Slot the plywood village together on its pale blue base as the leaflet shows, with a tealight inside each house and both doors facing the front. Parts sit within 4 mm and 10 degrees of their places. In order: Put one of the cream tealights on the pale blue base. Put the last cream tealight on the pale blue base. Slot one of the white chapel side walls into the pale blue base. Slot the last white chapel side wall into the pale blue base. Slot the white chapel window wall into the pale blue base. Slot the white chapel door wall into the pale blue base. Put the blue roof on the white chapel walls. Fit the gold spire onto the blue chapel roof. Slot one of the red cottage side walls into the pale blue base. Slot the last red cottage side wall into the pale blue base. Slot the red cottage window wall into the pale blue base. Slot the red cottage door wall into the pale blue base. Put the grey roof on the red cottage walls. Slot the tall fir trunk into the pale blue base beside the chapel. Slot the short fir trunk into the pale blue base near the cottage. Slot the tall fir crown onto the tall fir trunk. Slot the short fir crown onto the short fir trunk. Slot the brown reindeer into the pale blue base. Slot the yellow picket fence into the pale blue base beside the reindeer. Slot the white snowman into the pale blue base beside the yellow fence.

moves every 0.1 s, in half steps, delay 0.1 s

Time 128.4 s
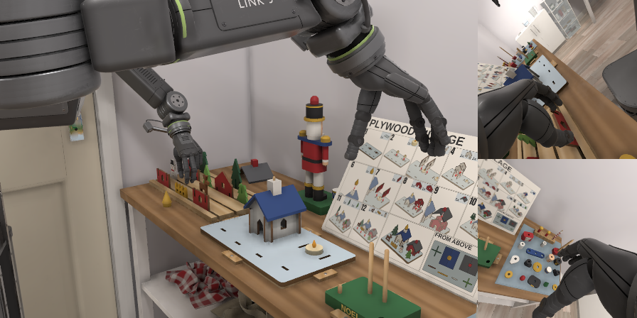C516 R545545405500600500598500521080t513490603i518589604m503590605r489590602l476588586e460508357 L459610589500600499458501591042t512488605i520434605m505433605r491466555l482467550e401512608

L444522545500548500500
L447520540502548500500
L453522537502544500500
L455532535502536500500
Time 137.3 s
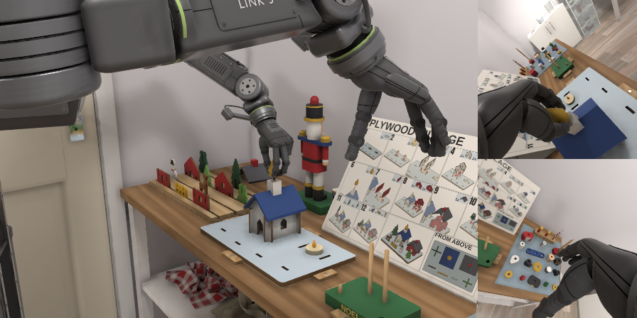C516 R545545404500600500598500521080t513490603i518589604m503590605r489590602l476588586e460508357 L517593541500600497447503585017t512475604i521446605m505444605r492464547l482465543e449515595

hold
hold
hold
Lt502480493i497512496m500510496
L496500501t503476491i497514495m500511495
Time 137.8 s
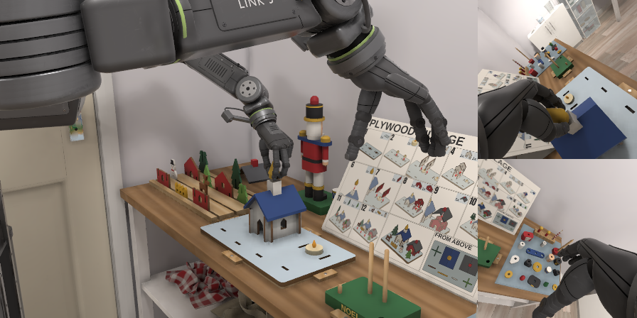C516 R545545404500600500598500521080t513490603i518589604m503590605r489590602l476588586e460508357 L517594541500600497447503585017t512475604i521446605m505444605r492464547l482465543e449516595

L498504500t503475490m500512495
L498508502i498514495
L498510502
L498510502
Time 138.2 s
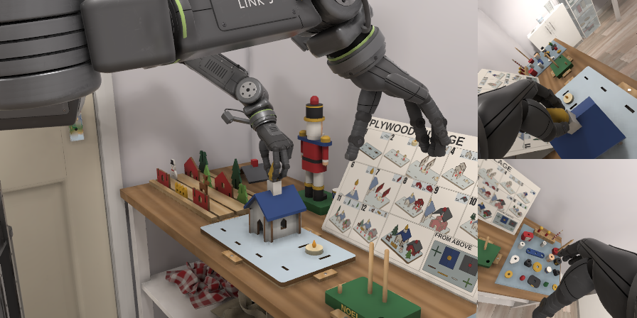C516 R545545404500600500598500521080t513490603i518589604m503590605r489590602l476588586e460508357 L517595541500600497447503585016t512474604i520446605m505445604r492464547l482465543e450517595

L498508500
hold
hold
hold
Lt501487496i499507498m500506498
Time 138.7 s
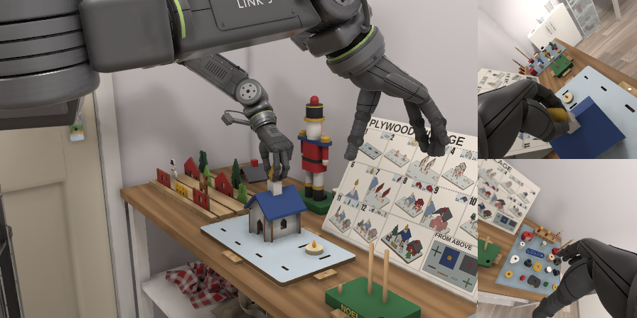C516 R545545404500600500598500521080t513490603i518589604m503590605r489590602l476588586e460508357 L518595541500600496447503584016t512475604i520446605m505445604r492464547l482465543e450518595

Lt500499500i500500501m500501500
Lt500501500i500499500m500499500
Lt500501500i500498500m500498500
Lt500501500m500498500
Lt500502500i500497500m500497500
Lt500510500i500490500m500491500r500500501l500501502
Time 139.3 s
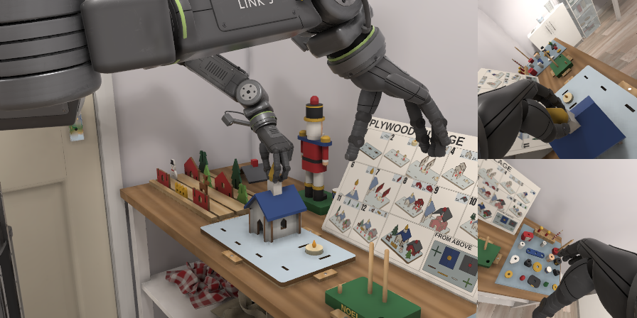C516 R545545404500600500598500521080t513490603i518589604m503590605r489590602l476588586e460508357 L518596541500600496447503584021t512477604i520444605m505442605r492464547l482465543e450518595

Li500488500r500502505l501502503
Lt500507500m501496501r500501504l501502505
Li500498500l500500503
Lr500500502l500500503
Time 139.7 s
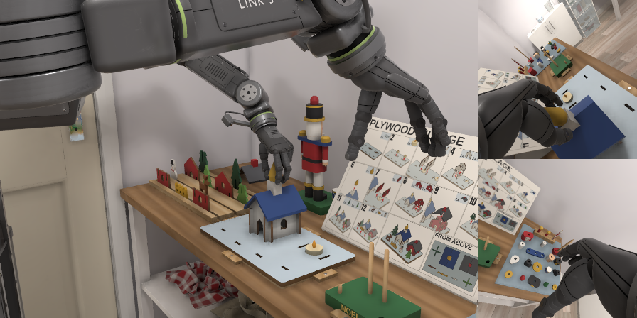C516 R545545404500600500598500521080t513490603i518589604m503590605r489590602l476588586e460508357 L518596541500600497447503585038t512485604i520434605m505435605r492466551l482467546e450518595

Li500502500
L498488500r500500502l500501502
L498470502i500501500l500500501
L498450502r500500502
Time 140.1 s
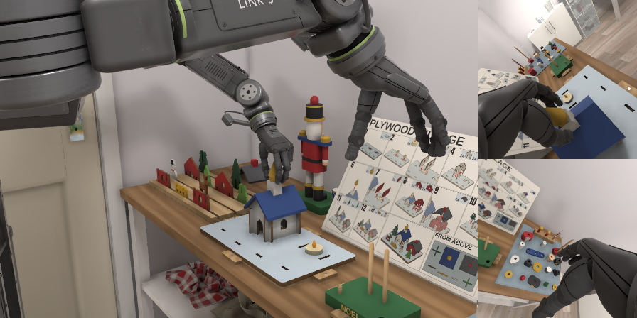C516 R545545404500600500598500521080t513490603i518589604m503590605r489590602l476588586e460508357 L518595541500600497447503585038t512486604i520435605m506436606r492465553l482467549e450518595

L498436502e493466509
L496434501e493462509
L498436500r500501501
L498448500
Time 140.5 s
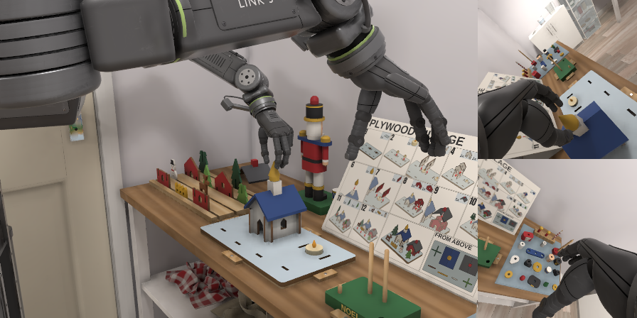C516 R545545404500600500598500521080t513490603i518589604m503590605r489590602l476588586e460508357 L517585541500600497447503585038t512486604i520435605m506436606r492466555l482467550e448512597

L498468500
hold
hold
hold
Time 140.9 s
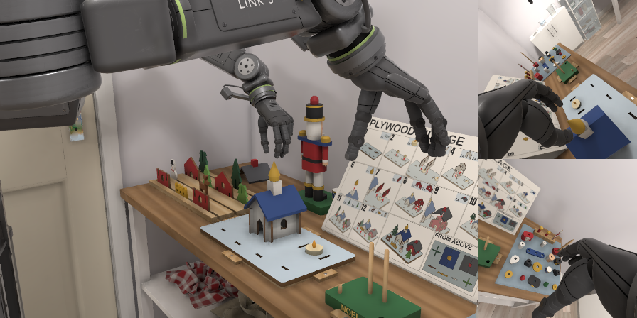C516 R545545404500600500598500521080t513490603i518589604m503590605r489590602l476588586e460508357 L518580541500600497447503585038t512486604i520435605m506436606r492466555l482467550e447509597

hold
L486492512500488500500t500495500i500505500m500506500
L473486524502476500500
L461490536504464499500t500495500i500505500m500506500
L452500544504456499500t500496500i500505500m500504500
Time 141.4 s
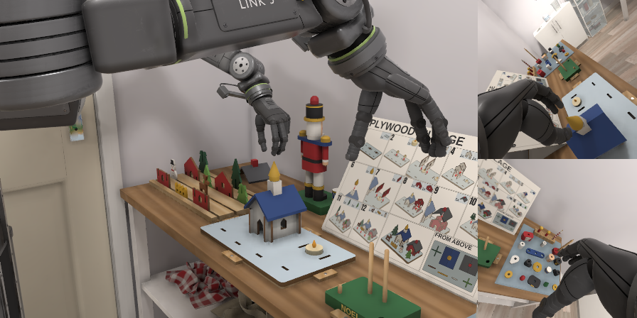C516 R545545404500600500598500521080t513490603i518589604m503590605r489590602l476588586e460508357 L515579543500600497440502580029t512482604i520440605m506441606r492466555l482467550e445508599

L448508546504452499500t500496500i500504500
L446512547504452499500t501500500i500501500
L448514544504452497500t501492498i500504499m500505498r500500499
L448514546504452497500t500498500i500501500m500501500r499500500
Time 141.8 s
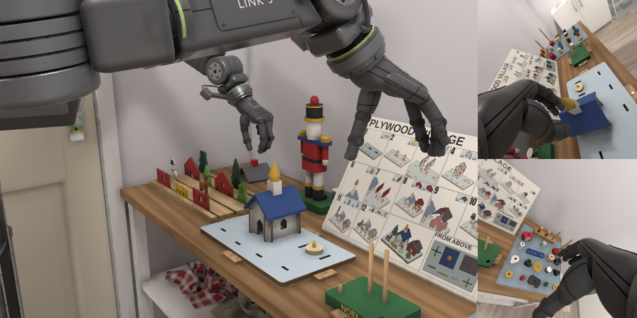C516 R545545404500600500598500521080t513490603i518589604m503590605r489590602l476588586e460508357 L507581551501600500421501561023t513479604i520443605m506444606r492466555l482467550e435505603

L448514546504450497500t500493498i500504499m500504498
L449512548504450497500t501486496i499507498m499506497r500500498l501500498
L449512548504450497500t500502500i500499500m500498500r500500501l501500501
L449512548506450497500t500505502i500497501r500500501
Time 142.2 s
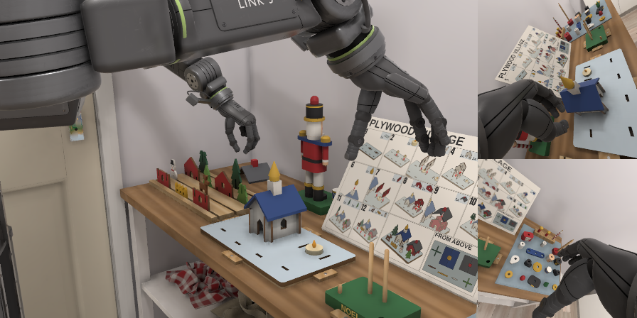C516 R545545404500600500598500521080t513490603i518589604m503590605r489590602l476588586e460508357 L499583559502600503407501537006t513469602i519449604m505450603r491466554l482467549e423508607

L451514548506450499500t499509503l500500501
L452514546506450499500m500498501
L454518543504450499500
L456520541504450497500
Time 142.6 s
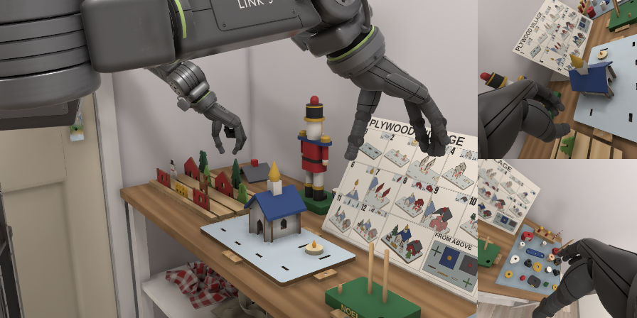C516 R545545404500600500598500521080t513490603i518589604m503590605r489590602l476588586e460508357 L490586568501600507400501505020t513477605i520445605m505444605r491466556l482467550e411511608

L456528543504452497500
L454536543506454499500
L454550543504458499500
L454560541504462499500
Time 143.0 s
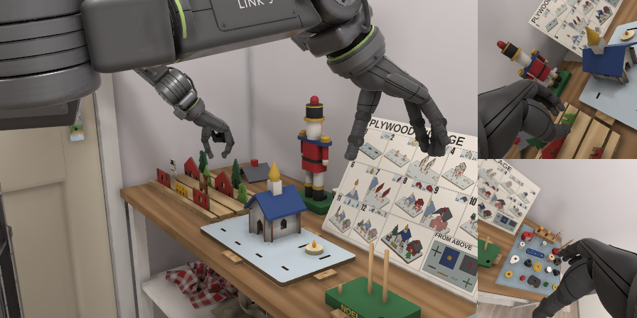C516 R545545404500600500598500521080t513490603i518589604m503590605r489590602l476588586e460508357 L482592575500600509402502478020t513477605i520445605m505444605r491466556l482467550e407512608

L457566537504466499500e512514498
L463570534504470499500e522518497
L466570531504470499500e528518498
L468570529504470499500
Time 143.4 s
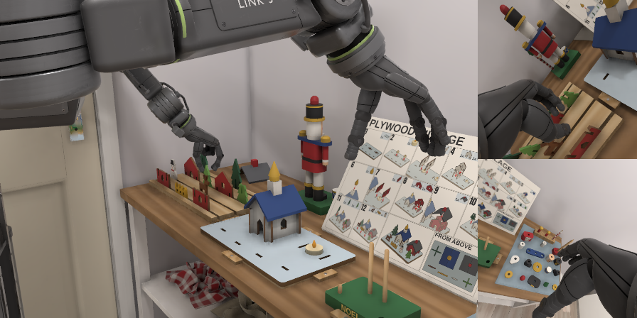C516 R545545404500600500598500521080t513490603i518589604m503590605r489590602l476588586e460508357 L477602580499599511407503462020t513477605i520445605m505444605r491466556l482467550e408514608

L470566527504472499500
L471560525502474500500
L480542517
hold
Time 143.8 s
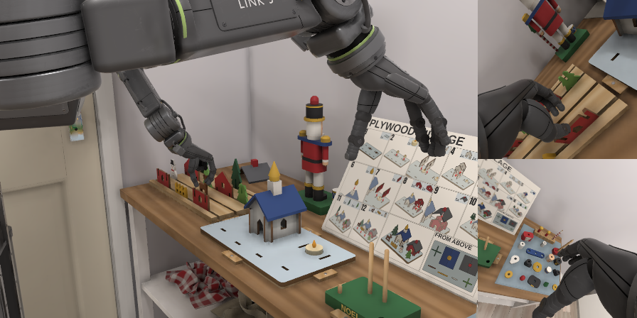C516 R545545404500600500598500521080t513490603i518589604m503590605r489590602l476588586e460508357 L472613585497599512415504448020t513477605i520445605m505444605r491466556l482467550e413518607

hold
L496500501502498500500
hold
hold
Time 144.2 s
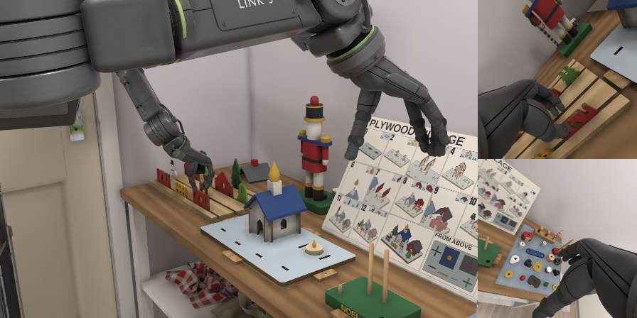C516 R545545404500600500598500521080t513490603i518589604m503590605r489590602l476588586e460508357 L471614585497599512416504446020t513477605i520445605m505444605r491466556l482467550e414519607

hold
L500518500
L502532500
L500532500
L500518500
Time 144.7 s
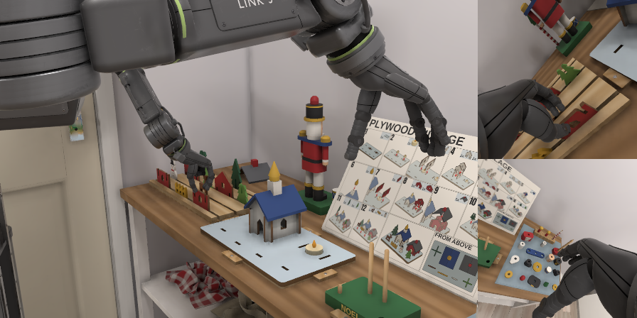C516 R545545404500600500598500521080t513490603i518589604m503590605r489590602l476588586e460508357 L471617586497599512416504446020t513477605i520445605m505444605r491466556l482467550e416521606

hold
hold
hold
Lt500494500i500505500m500505500
hold
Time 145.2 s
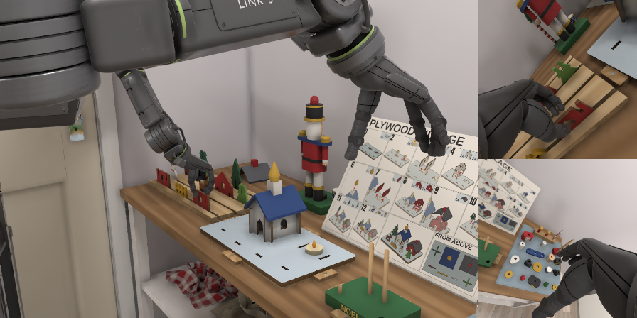C516 R545545404500600500598500521080t513490603i518589604m503590605r489590602l476588586e460508357 L471619586497599512416504446020t513477605i520445605m505444605r491466556l482467550e417522606

Lt500494500i500505500m500505500
Lt500494500i500505500m500505500
Lt500495500i500505500m500505500
Lt500495500i500505500m500505500
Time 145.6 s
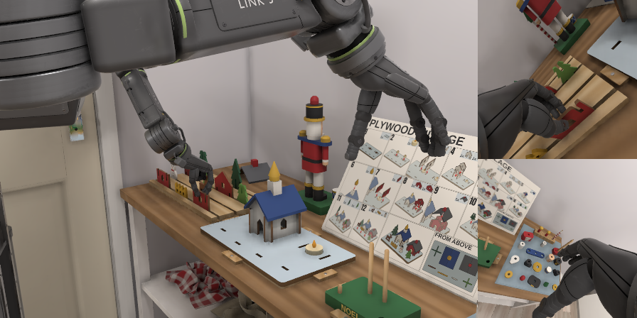C516 R545545404500600500598500521080t513490603i518589604m503590605r489590602l476588586e460508357 L471619586497599512416504446008t513471605i520450605m505450605r491466556l482467550e417522606

Lt500499500i500506500m500506500
Lt500494498i500502499m500502499r500500499
Lt501488495i499504497m500503497r500500498l500500498
Lt502481492i498505496m499505496r500500497
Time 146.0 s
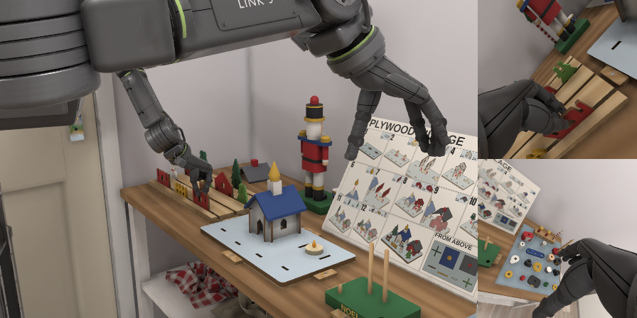C516 R545545404500600500598500521080t513490603i518589604m503590605r489590602l476588586e460508357 L471619586497599512416504446003t512470605i520455606m506454606r491466556l482467550e417522606

L498496500t502483493i498507497l501500498
L498486500t502486494m499507496r500500498l501499498
L498478500t502486495m500508496r500500498
L498470500r500500498l500500498
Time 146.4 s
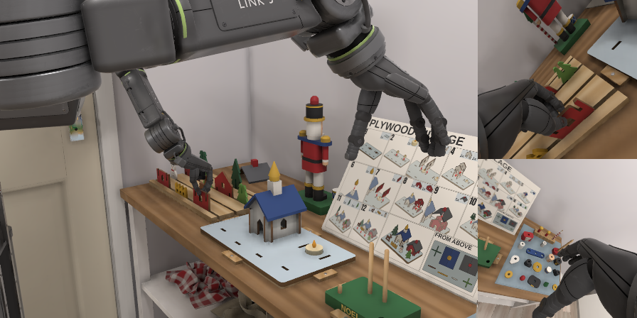C516 R545545404500600500598500521080t513490603i518589604m503590605r489590602l476588586e460508357 L471618586497599512416504446001t513467604i520453605m505453605r491467553l482466547e416521606

L498466500
L498462500m499507497r500500498l500500498
L498468498
L500478498
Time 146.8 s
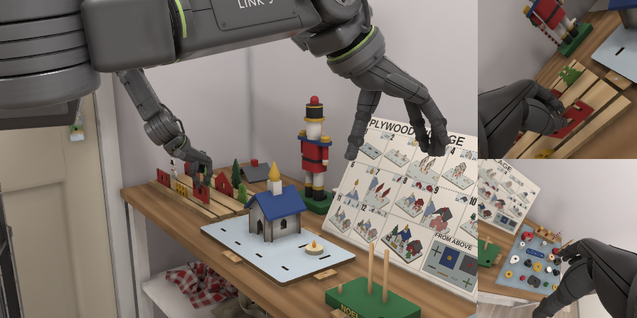C516 R545545404500600500598500521080t513490603i518589604m503590605r489590602l476588586e460508357 L471613586497599512416504446001t513467604i520453605m506453605r492467551l482466546e413519607

Lr500499498l500499498
hold
L498498500
hold
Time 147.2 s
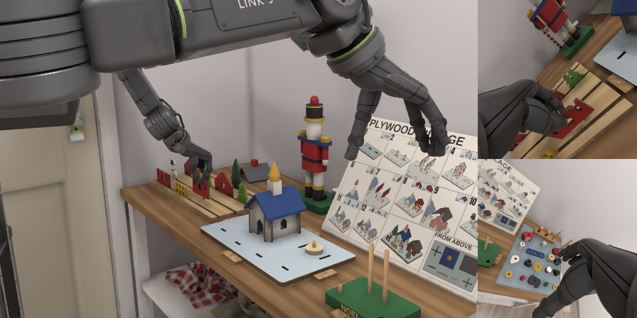C516 R545545404500600500598500521080t513490603i518589604m503590605r489590602l476588586e460508357 L471611585497599512416504446001t513467604i520453605m505453605r492466548l482465543e412518607

L498494498498502500500r500499499
L504470485500508498500
L511442468500514498500
L517416453500520498500
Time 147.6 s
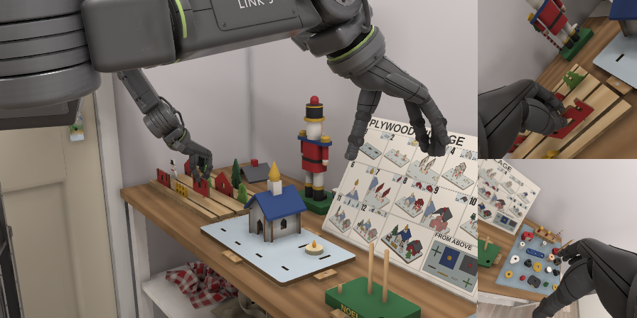C516 R545545405500600500598500521080t513490603i518589604m503590605r489590602l476588586e460508357 L472608584498599512415504448001t513467604i520453605m505453605r492465547l482465543e411517607

L522400442500524500500
L526396431500528500500
L529404425500530500500e512480502
L532424416500536500500e533486501
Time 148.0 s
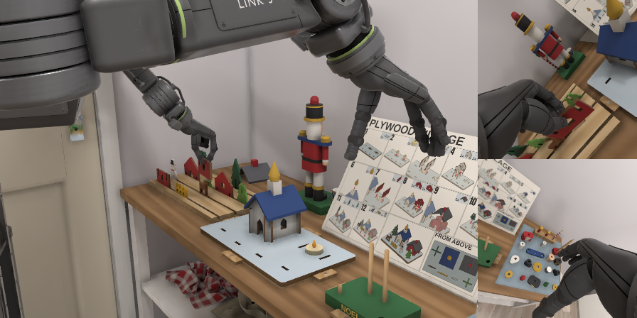C516 R545545404500600500598500521080t513490603i518589604m503590605r489590602l476588586e460508357 L476592574499599512408504460001t513467604i520453605m505453605r492465547l482465543e408514608

L535446412500542498500e548492499
L538468403500546498500
L539484397500548498500
L542494392500550498500
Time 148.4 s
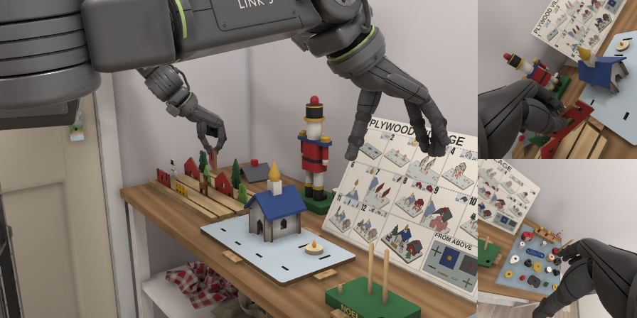C516 R545545404500600500598500521080t513490603i518589604m503590605r489590602l476588586e460508358 L483583560503599512402505483001t513467604i520453605m505453605r492465547l482465543e415512608

L547498394498550498500
L553500397498550498500e597502473
L558498404498550498500
L567498409500550498500
